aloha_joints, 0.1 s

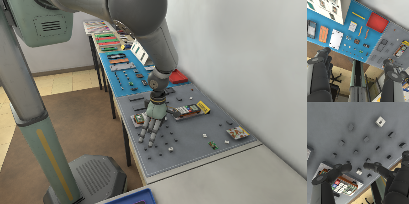R joints 67 91 -111 120 -50 -20 -89, 268 -449 35, 0 0 -100, -94 -35 0, 25, tips 0 -22 129, 23 102 130, 0 20 130, -23 98 134. L joints 130 4 -125 74 -72 47 -115, 594 51 430, 0 0 -100, 0 -100 0, 126, tips 0 76 145, 23 -74 147, 0 -74 147, -23 -74 147. Torso joints 881. Base. Camera -113 -866 557, 54 63 -56, 76 -65 0
[2.270, 0.068, -2.188, 1.288, -1.254, 0.818, -2.012, 1.00, 0.000, 0.076, 0.145, 0.023, -0.074, 0.147, 0.000, -0.074, 0.147, -0.023, -0.074, 0.147, 1.171, 1.582, -1.941, 2.099, -0.867, -0.356, -1.546, 0.20, 0.000, -0.022, 0.129, 0.023, 0.102, 0.130, 0.000, 0.020, 0.130, -0.023, 0.098, 0.134, 0.881, 0.000, 0.000, 0.000]

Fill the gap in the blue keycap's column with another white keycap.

[2.269, 0.067, -2.190, 1.285, -1.254, 0.819, -2.014, 1.00, 0.000, 0.076, 0.145, 0.023, -0.074, 0.147, 0.000, -0.074, 0.147, -0.023, -0.074, 0.147, 1.147, 1.677, -1.924, 1.994, -0.821, -0.256, -1.316, 0.20, 0.000, -0.022, 0.129, 0.023, 0.102, 0.130, 0.000, 0.020, 0.130, -0.023, 0.101, 0.130, 0.881, 0.000, 0.000, 0.000]
